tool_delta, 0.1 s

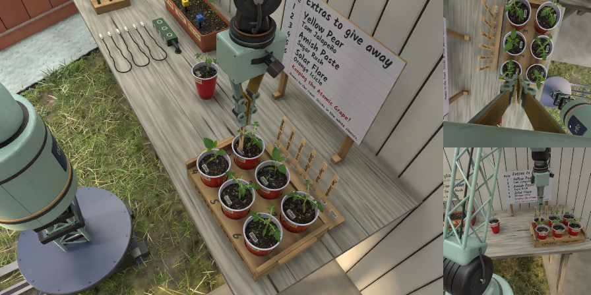R 60 626 561, -1 100 0, -85 -1 -52, 0. Base. Camera 1672, 0 80 59, 100 -1 0

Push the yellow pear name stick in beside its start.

R500500523500500500499 B500500500
